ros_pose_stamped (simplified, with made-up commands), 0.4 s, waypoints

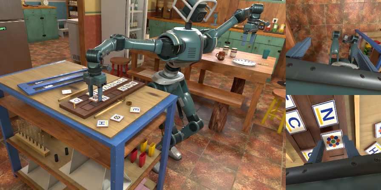R 71 -751 75, 1 0 -100, 96 26 1, 49. L 348 229 310, 0 0 -100, 0 -100 0, 110. Base. Camera 911 -1235 557, -65 63 -43, 67 74 7
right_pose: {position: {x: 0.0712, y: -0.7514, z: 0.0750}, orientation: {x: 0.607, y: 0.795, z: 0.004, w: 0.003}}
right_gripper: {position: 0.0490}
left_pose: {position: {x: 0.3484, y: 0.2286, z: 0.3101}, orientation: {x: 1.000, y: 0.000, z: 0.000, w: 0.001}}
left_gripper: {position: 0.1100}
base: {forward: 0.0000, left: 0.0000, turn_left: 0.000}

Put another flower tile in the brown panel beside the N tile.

right_pose: {position: {x: 0.0679, y: -0.7517, z: 0.0640}, orientation: {x: 0.608, y: 0.794, z: 0.003, w: 0.001}}
right_gripper: {position: 0.0400}
left_pose: {position: {x: 0.3487, y: 0.2283, z: 0.3102}, orientation: {x: 1.000, y: 0.000, z: 0.000, w: 0.000}}
base: {forward: -0.0006, left: -0.0002, turn_left: 0.000}
